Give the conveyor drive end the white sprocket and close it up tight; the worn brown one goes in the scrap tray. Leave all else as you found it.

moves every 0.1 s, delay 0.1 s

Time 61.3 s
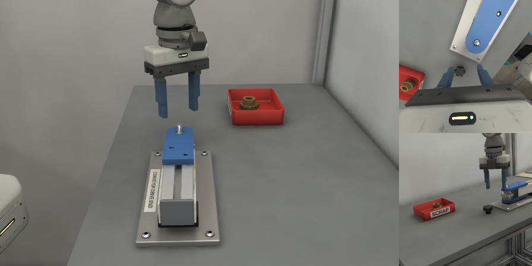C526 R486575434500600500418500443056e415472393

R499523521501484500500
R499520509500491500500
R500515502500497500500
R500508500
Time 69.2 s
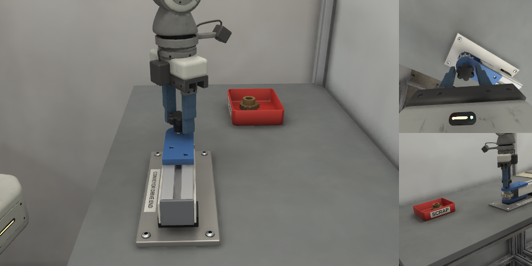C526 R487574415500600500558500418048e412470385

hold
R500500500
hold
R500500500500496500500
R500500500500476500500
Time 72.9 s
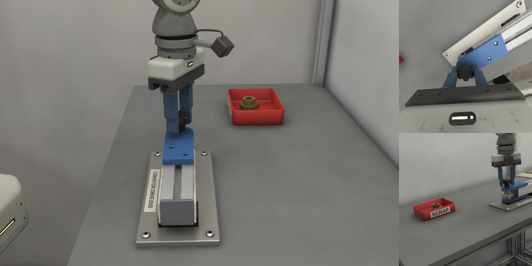C526 R488574415500600500447500415037e412470385

R500499500500558500500
R500499500500558500500
R500499500501558500500
R500499500501559500500
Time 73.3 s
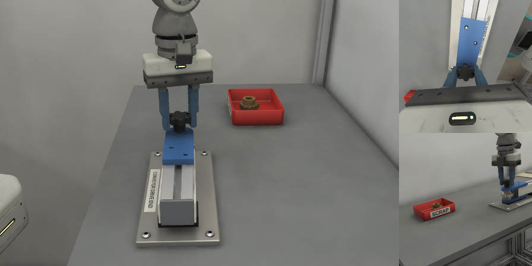C526 R488574415500600500401500484037e412470386

R500499500501559500500
R500499500501558500500
R500500500501558500500
R500500500501558500500
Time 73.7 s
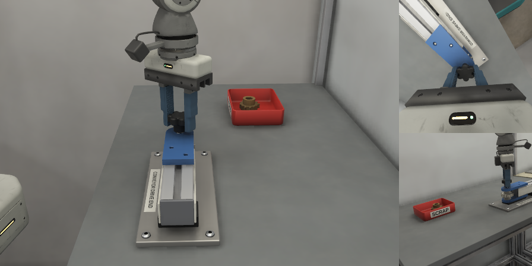C526 R487574415500600500425500566037e412470386

R500500500501558500500
R500500500501558500500
R500500500500559499500
R500500500500559499500
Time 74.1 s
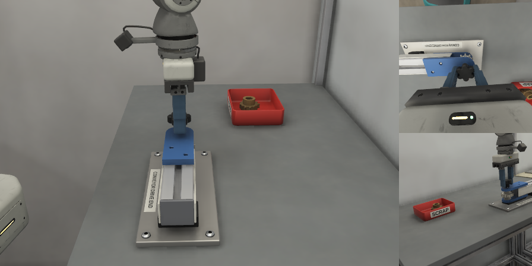C526 R487574415500600500502500600037e413470386

R500500500501558499500
R500500500500558499500
R500500500500558499500
R500500500500558499500
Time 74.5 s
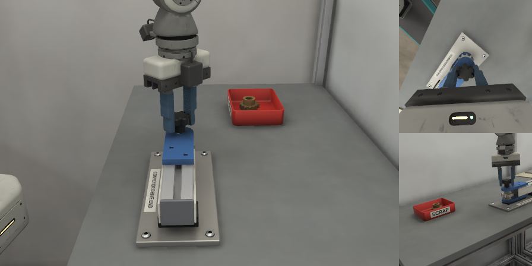C526 R487574415500600500579501562037e413470386

R500499500500558499500
R500499500500558499500
R500499500500558499500
R500499500500559499500
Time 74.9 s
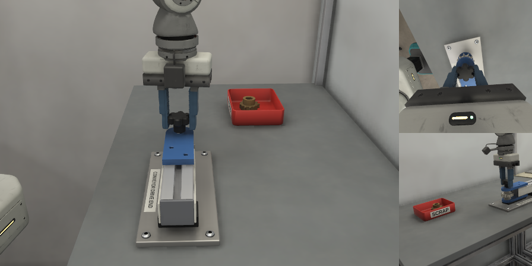C526 R487574415500600500598500479037e413470386

R500499500500555499511
R500499500500534499500
hold
R500500500
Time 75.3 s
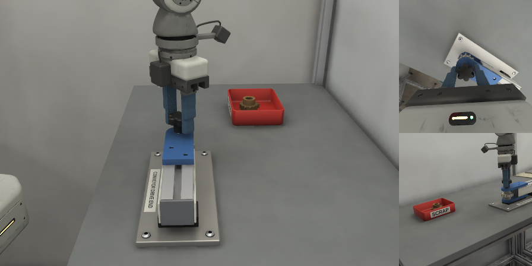C526 R488574415500600500558500418048e412470385

R500500500500500500500
hold
hold
R500500500500475500500
R500500500500451500500
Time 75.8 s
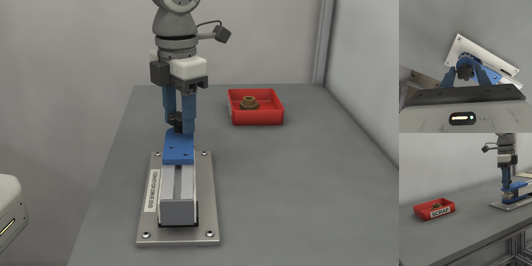C526 R488574415500600500561500421048e412470385

R500500500500442500500
R500500500500441500500
R500500500499441500500
R500500500499441500500
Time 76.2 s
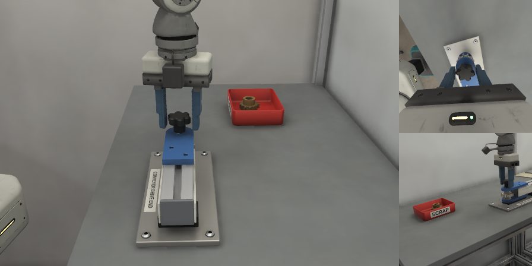C526 R488574415500600500600500496048e412470385

R500500500500441500500
R500500500500441500500
R500499500500442500500
R499499500500442500500
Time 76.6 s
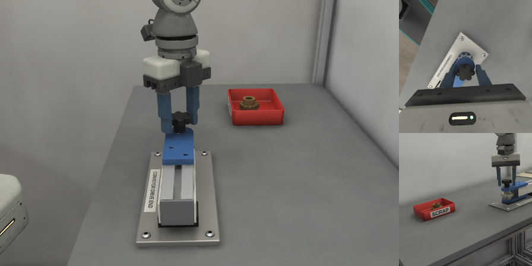C526 R488574415500600500566500575048e412470386

R500500500500441500500
R500500500500441500500
R500500500499441500500
R500500500499441500500
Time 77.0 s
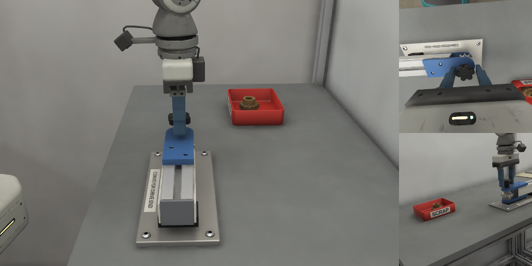C526 R488574415500600500484500599048e412470385

R500500500500441500500
R500500500500442500500
R499499500500442500500
R500500500500441500500
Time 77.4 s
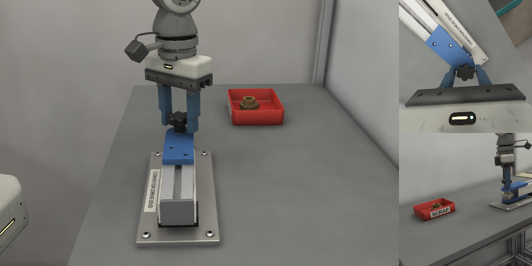C526 R488574415500600500413500550048e412470385

R500500500500441500500
R500500500499441500500
R500499500499441499500
R500500500500441500500
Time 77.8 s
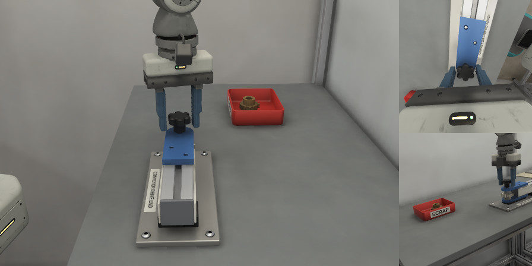C526 R487574415500600500407500464048e413470386

R500500500500442500500
R500500500500446500460
R500500500500466500460
R500500500500488500460
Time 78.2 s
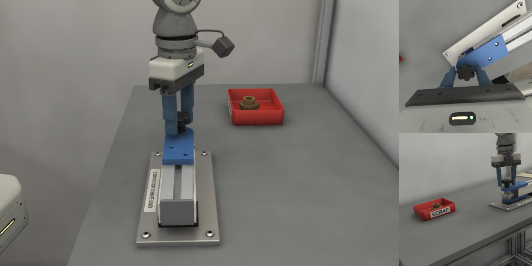C526 R487574415500600500462500408043e412470386

R500500500500498500461
R500500500500504500500
R500500500500525500500
R500500500500547500500
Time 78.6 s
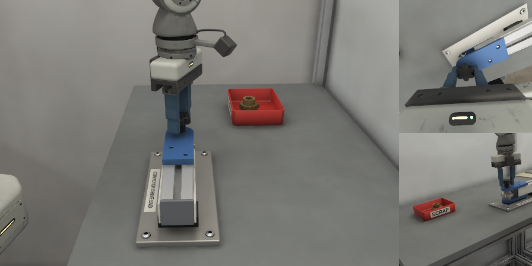C526 R487574415500600500460500408037e413470386

R500500500500557500500
R500500500500558500500
R500500500500559500500
R500500500500559500500
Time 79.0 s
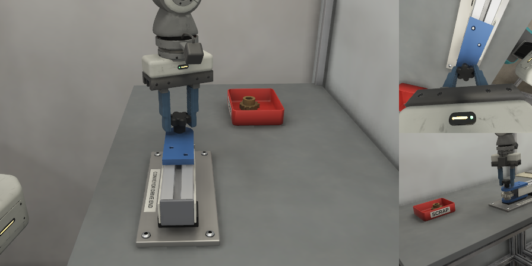C526 R487574415500600500405500469037e413470386

R500500500500559499500
R500500500500559499500
R500500500500559499500
R500500500500559499500
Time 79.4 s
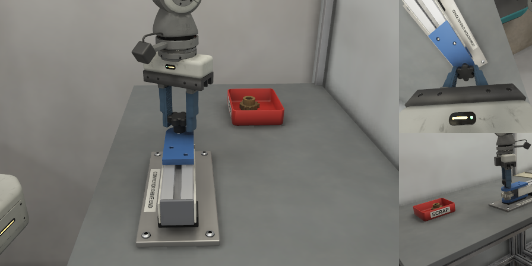C526 R488574415500600500416500554037e413470386

R500500500500559499500
R500500500500559500500
R500500500500558500500
R500500500500558500500
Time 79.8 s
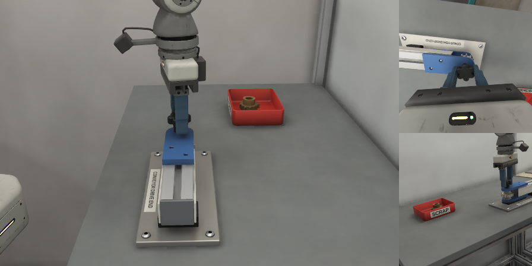C526 R488574415500600500489500599037e413470386

R500500500500559500500
R500500500500559500500
R500500500500559500500
R500500500500559500500
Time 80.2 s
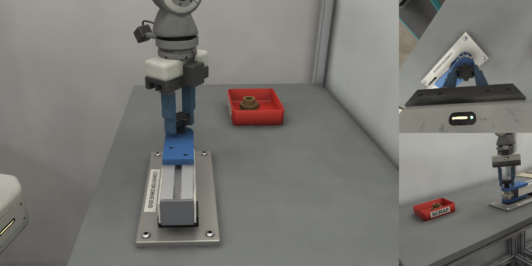C526 R488574415500600500578500563037e413470386

R500500500500559500500
R500500500500559500500
R500500500500559500500
R500500500500559500500
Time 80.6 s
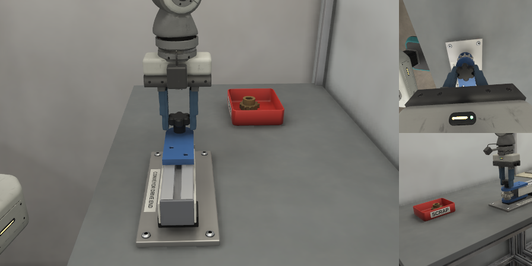C526 R487574415500600500600500491037e413470386

R500500500500559500500
R500500500500555500511
R500500500500534500500
R500500500500512500500
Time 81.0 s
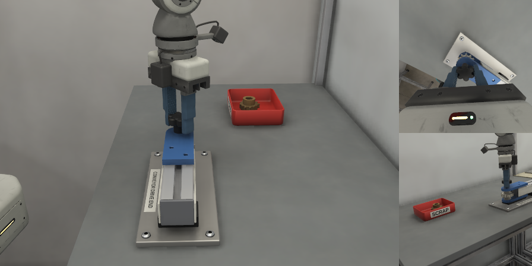C526 R487574415500600500561500421039e413470386

hold
hold
hold
R500499500500475500500
R500499500500451500500
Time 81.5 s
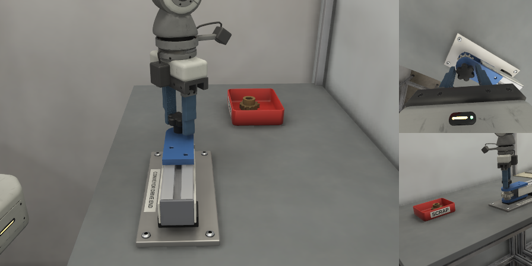C526 R487574415500600500558500418048e413470386

R500500500500442500500
R500500500500442500500
R500500500500442500500
R500500500500441500500
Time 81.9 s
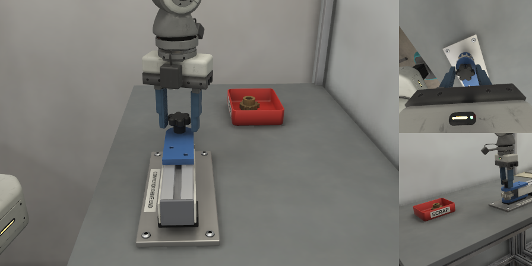C526 R488574415500600500599500484048e413470386

R500500500500441500500
R500500500500442500500
R500500500500442500500
R500499500500442500500
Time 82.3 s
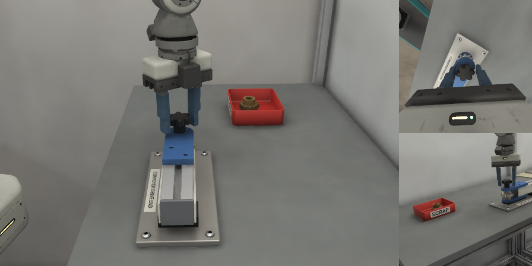C526 R488574415500600500575500566048e413470386

R500499500500441500500
R500500500500441500500
R500500500500442500500
R499500500500442500500
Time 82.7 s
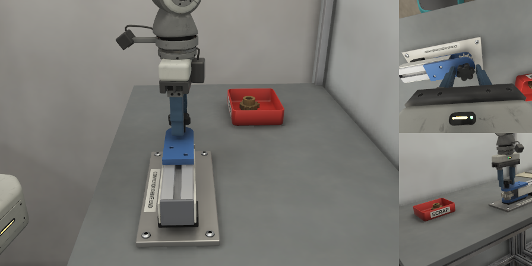C526 R488574415500600500496500600048e413470385

R499500500499442500500
R500500500499441500500
R500500500500441500500
R500500500500442500500
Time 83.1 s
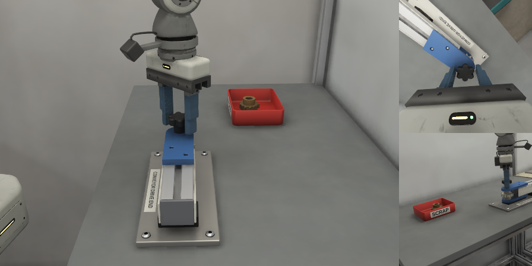C526 R487574415500600500414500551048e413470386

R500499500500442500500
R500499500500441500500
R500500500500442500500
R500500500500442499500
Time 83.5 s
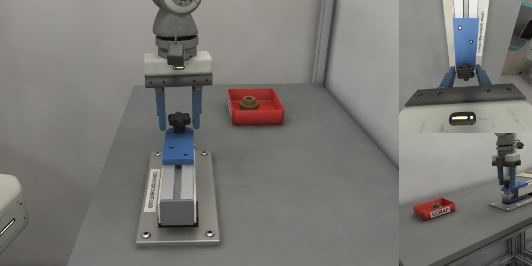C526 R487574415500600500403500477048e413470386

R500500500500441499500
R500500500500445500460
R500500500500466500460
R500500500500488500460
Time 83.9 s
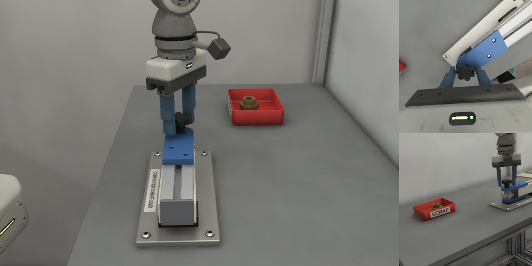C526 R487574415500600500454500411048e413470386

R500499500500499500460
R500499500500501500462
hold
R500499500500504500500
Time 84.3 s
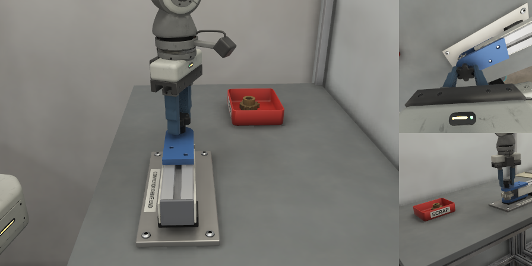C526 R488574415500600500464500407037e412470386

R500499500500524500500
R500499500500546500500
R500499500500557500500
R500499500500559500500
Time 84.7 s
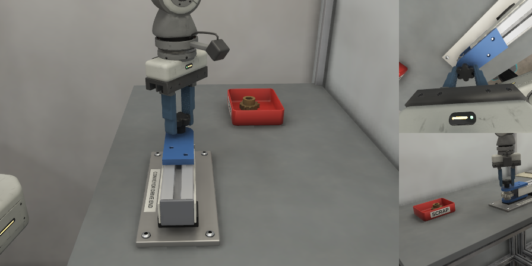C526 R488574415500600500433500425037e412470386

R500499500500559500500
R500499500501558500500
R500499500501558500500
R500499500501559500500
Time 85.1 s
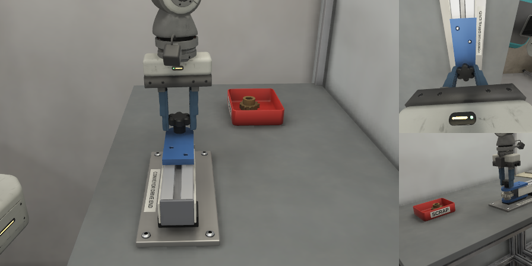C526 R488574415500600500400500504037e413470386

R500499500501559500500
R500499500501558500500
R500499500501558500500
R500499500501559500500
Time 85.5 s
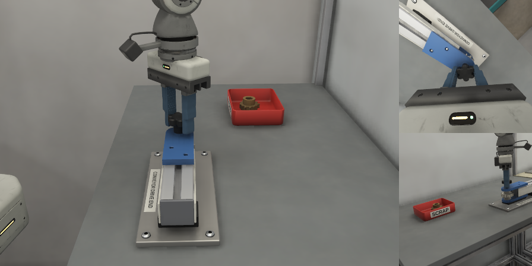C526 R487574415500600499440500580037e413470386

R500499500501559499500
R500499500501559499500
R500499500501559499500
R500499500500558499500
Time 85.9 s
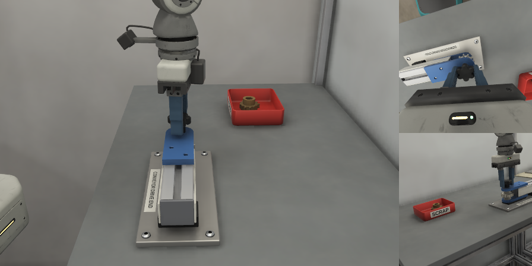C526 R487574415499600500523500597037e413470386

R500499500500558499500
R500499500500559499500
R500499500500559499500
R500499500500558499500
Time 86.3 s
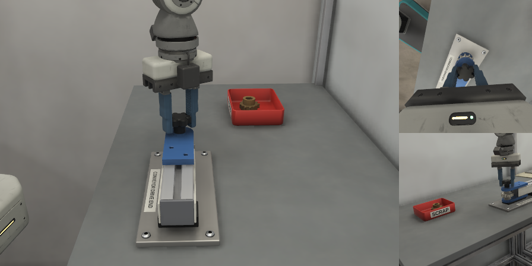C526 R487575415499600500590501544037e413470386

R500499500500558499500
R500499500500559499500
R500499500500559499500
R500499500500554499511
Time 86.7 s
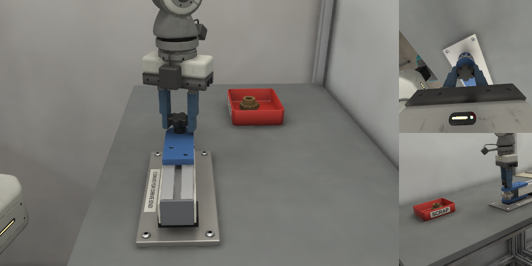C526 R487575415499600500591501458037e413470386

R500499500500534499500
hold
R500500500500502500500
hold
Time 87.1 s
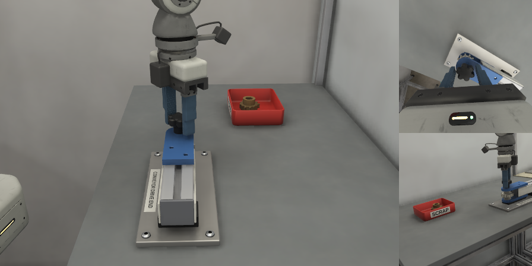C526 R488574415500600500558500418048e412470385

hold
hold
R499500500499475500500
R499500500499450500500
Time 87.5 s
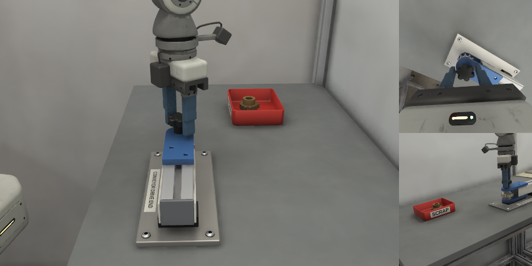C526 R488574415500600500561500421048e413470386

R500500500500442500500
R500500500500441500500
R500500500500441500500
R500499500500441500500
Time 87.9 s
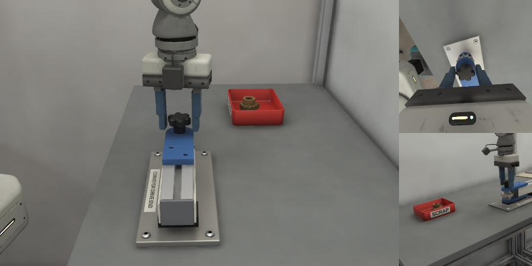C526 R487575415500600500600500496048e413470386

R500499500500441500500
R500500500500441500500
R500500500500441500500
R500500500500441500500
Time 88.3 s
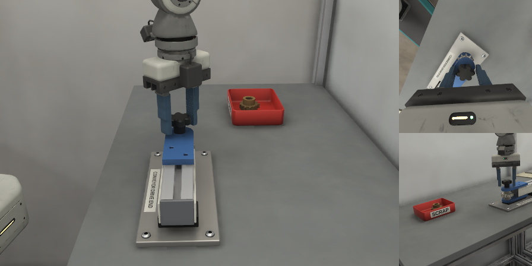C526 R488574415500600500566500575048e412470386

R500500500500441500500
R500500500499441500500
R500500500499441500500
R500500500500441500500
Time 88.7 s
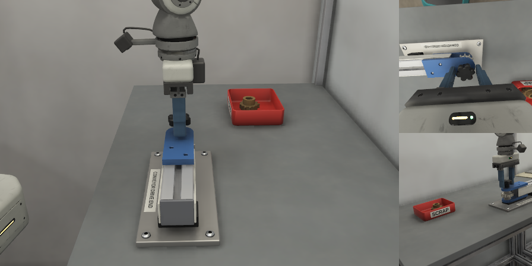C526 R488575415500600500483500599048e413470386

R500499500500442500500
R500499500500442500500
R499500500500441500500
R500500499500441500500
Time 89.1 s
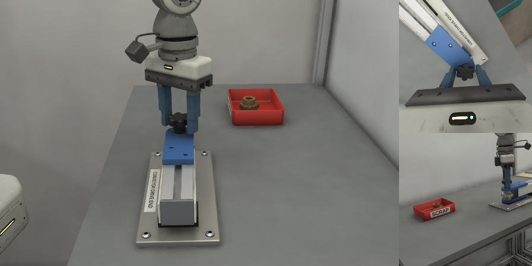C526 R488574415500600500413500549048e413470386

R500500500500441499500
R500500500500441499500
R500500500499441500500
R500500500499441500500
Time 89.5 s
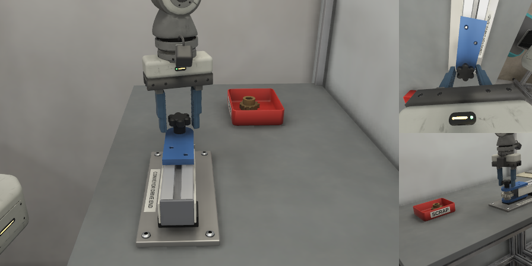C526 R487575415500600500407500463048e413470385

R500500500500441500500
R500499500500445500460
R500499500500466500460
R500500500500488500460
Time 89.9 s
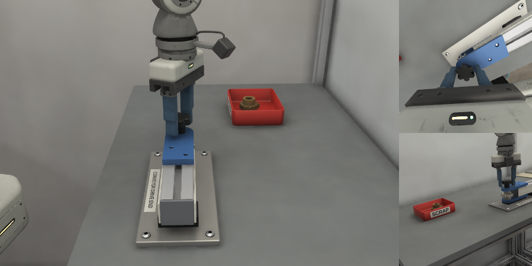C526 R488574415500600500464500407041e413470386

R500500500500498500462
R500500500500504500500
R500500500500524500500
R500500500500545500500
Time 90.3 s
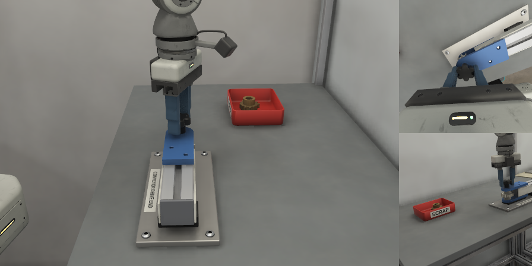C526 R488574415500600500461500408037e413470386

R500500500500555500500
R500500500500557500500
R500500500500557500500
R500500500500556500500
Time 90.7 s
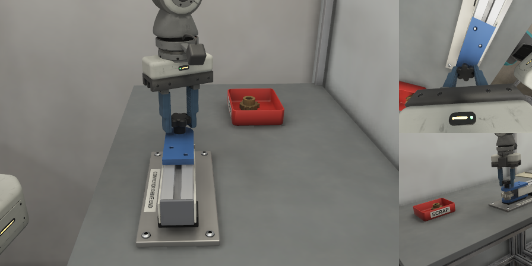C526 R487574415499600500406499465037e413470386

R500500500500556500500
R500500500500557500500
R500500500500557500500
R500500500500556500500
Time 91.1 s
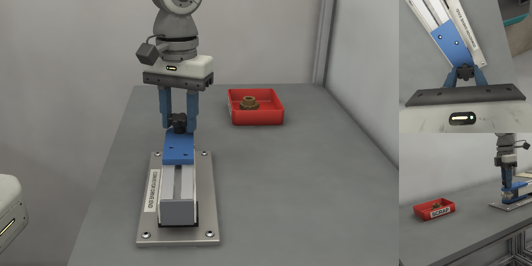C526 R487575415499600500412500547037e413470386

R500500500500556500500
R500500500500557500500
R500500500500557500500
R500500500500556500500
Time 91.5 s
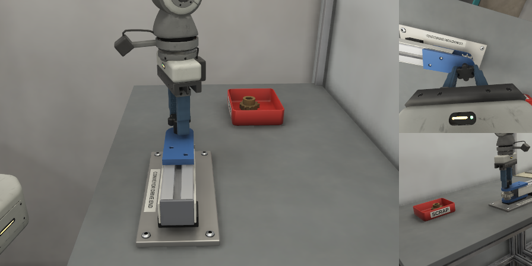C526 R487575415500600500478500597037e413470386

R500500500500556500500
R500500500500557500500
R500500500500557500500
R500500500500556500500
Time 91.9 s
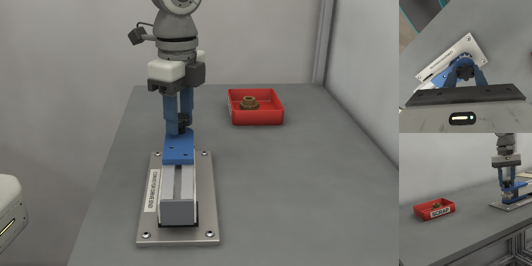C526 R487575415500600500559500581037e413470386

R500500500500556500500
R500500500500557500500
R500500500500557500500
R500500500500556500500
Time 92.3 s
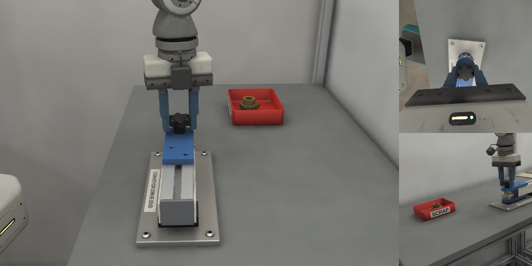C526 R488575415500600500600500499037e413470386

R500500500500548500500
R500500500500540500500
R500500500501537500500
R500500500501534500500
